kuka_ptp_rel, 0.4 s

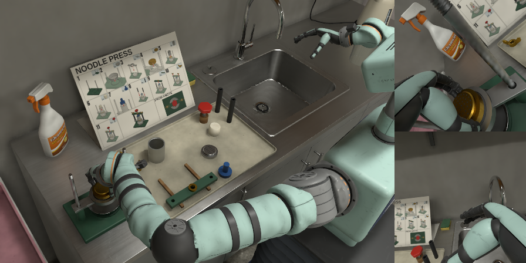R joints -15 92 36 136 -115 52 -98, 397 -272 343, 34 73 -60, 92 -40 3, 81, tips 13 -10 103, 18 89 104, 3 90 105. L joints 50 88 -62 95 82 -49 52, 508 465 106, -1 1 -100, -99 -14 1, 53, tips 13 -7 105, 18 -72 106, 4 -72 105. Torso joints 337. Base. Camera -88 760 996, 47 -53 -71, -69 -72 8

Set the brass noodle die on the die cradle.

R: PTP_REL {A1 -0.08, A2 -0.02, A3 -0.49, A4 0.06, A5 -0.36, A6 -0.39, A7 0.27}
L: PTP_REL {A1 -0.91, A2 -0.74, A3 0.14, A4 -0.50, A5 -1.09, A6 0.66, A7 0.14}
L: GRIP(37.7)
SET_torso({t1 2.0})
